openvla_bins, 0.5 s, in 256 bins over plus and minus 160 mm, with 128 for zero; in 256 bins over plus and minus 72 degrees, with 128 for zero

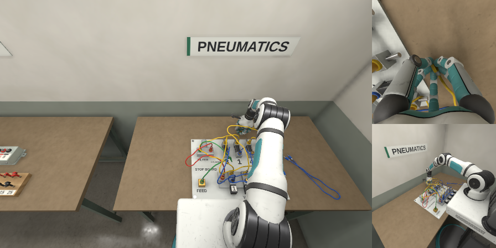R 395 54 1125, -12 66 75, 95 -14 27, 17, tips 0 -14 147, 11 -2 146, 10 12 146, -12 15 146, -13 -2 147. Base. Camera 933, 0 -64 -77

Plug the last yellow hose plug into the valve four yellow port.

128 125 125 128 128 128 26 128 142 116 110 133 109 116 113 110 140 113 110 147 133 108 128 128 128
